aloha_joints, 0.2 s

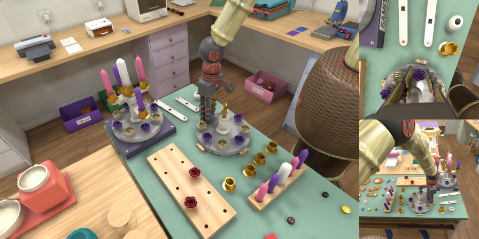R joints -20 28 34 89 0 29 44, 565 196 55, 1 0 -100, -40 -92 0, 34. Torso joints 276. Camera 468 812 639, 25 -67 -70, -96 -28 -7
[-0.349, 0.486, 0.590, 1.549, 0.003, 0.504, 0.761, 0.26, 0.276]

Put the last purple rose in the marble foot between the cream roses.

[-0.349, 0.489, 0.592, 1.548, 0.000, 0.501, 0.763, 0.34, 0.276]
